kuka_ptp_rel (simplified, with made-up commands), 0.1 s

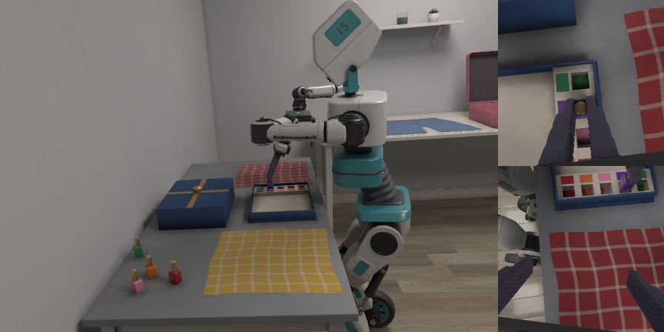R joints 132 79 -122 125 -62 77 -47, 339 -245 176, 0 39 -92, 100 0 0, 128. L joints 90 6 -95 106 -111 96 117, 425 -13 89, 37 12 -92, 30 -95 0, 16. Torso joints 316. Base. Camera -50 1553 648, 33 -90 -29, -94 -32 -8

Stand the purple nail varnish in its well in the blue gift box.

L: PTP_REL {A1 -0.57, A2 -0.15, A3 -0.62, A4 -0.23, A5 -0.70, A6 -0.48, A7 0.16}
L: GRIP(8.7)
